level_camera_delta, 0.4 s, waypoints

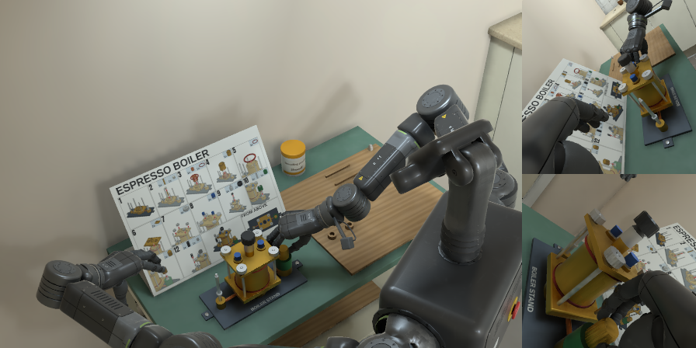R -11 1195 1059, -35 93 10, -93 -34 -12, 20, tips 10 29 124, 24 63 125, 7 65 125, -10 40 58, -21 40 53. L -318 1072 857, 19 96 21, -61 28 -74, 96, tips 15 12 123, 21 -106 124, 4 -106 125, -13 -107 122, -28 -104 102. Base. Camera 1281, -4 66 75, 100 6 0

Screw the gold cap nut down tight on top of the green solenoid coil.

R500499501501507500484t513526490i497488496m499487494r500501498l500501499 L500500500 B500500500
